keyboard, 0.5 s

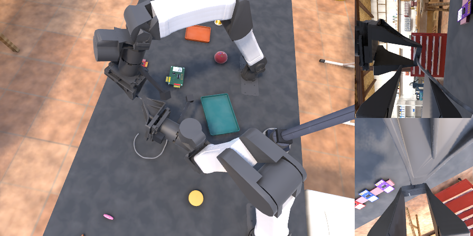R -99 585 354, -31 95 -2, -47 -17 -87, 34. L -64 588 322, -87 -2 49, -11 98 -15, 37. Camera 697, 6 91 42, 100 -6 0

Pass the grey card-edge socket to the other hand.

R> x10 L> a15 f6 w24 l1 x8
